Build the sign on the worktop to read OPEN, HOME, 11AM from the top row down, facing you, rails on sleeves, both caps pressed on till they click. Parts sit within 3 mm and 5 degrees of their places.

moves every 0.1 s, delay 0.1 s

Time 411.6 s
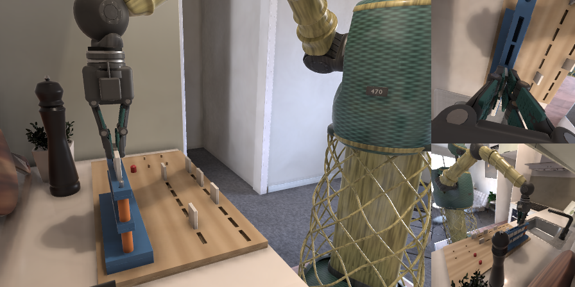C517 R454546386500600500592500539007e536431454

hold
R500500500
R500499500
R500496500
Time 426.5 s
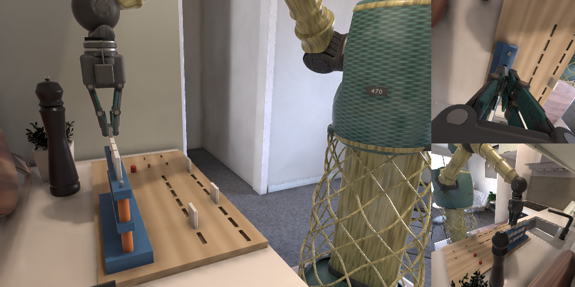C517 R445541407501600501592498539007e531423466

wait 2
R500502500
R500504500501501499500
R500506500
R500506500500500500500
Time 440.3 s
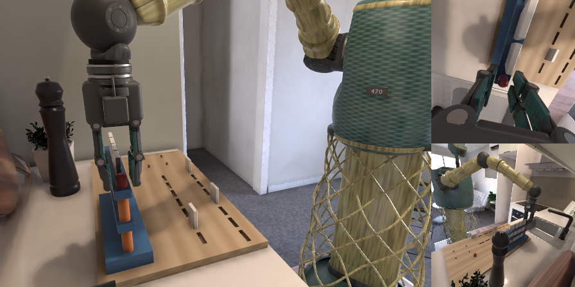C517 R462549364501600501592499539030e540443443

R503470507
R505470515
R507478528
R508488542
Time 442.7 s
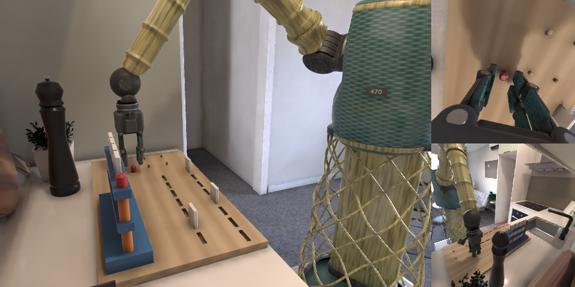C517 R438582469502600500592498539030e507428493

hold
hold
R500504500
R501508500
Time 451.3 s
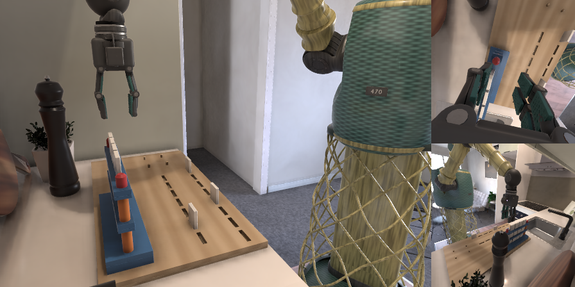C517 R453530414501600500592499539050e540411471

R560493488
R559500489e537482497
R553504490
R542507492
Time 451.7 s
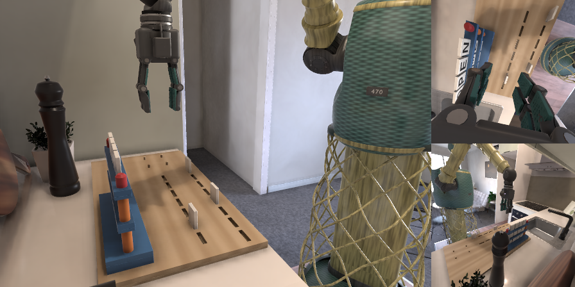C517 R477529410500600501592499539050e557403469

R527509495
R513509497
hold
hold
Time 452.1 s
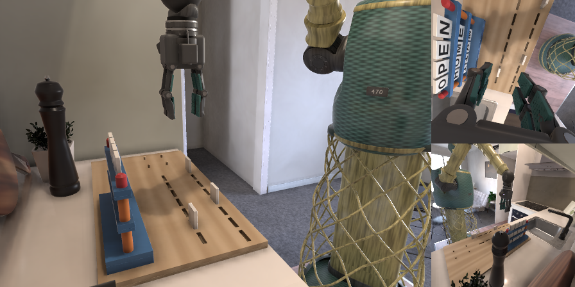C517 R485532408501600501592499539050e562402468

hold
hold
hold
hold
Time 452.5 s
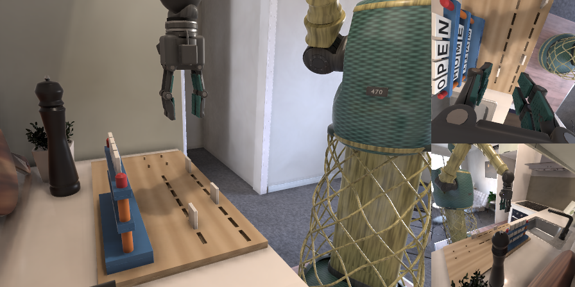C517 R485532408501600501592499539050e561402468

R500501500
hold
hold
hold
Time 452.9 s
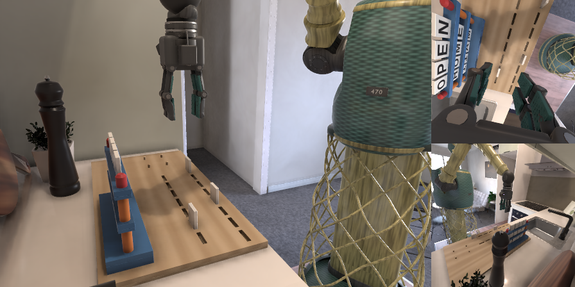C517 R485532408501600501592499539050e561402468

hold
hold
hold
hold
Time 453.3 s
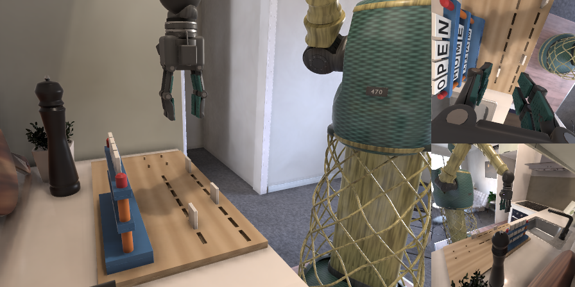C517 R485532408501600501592499539050e561402468

done
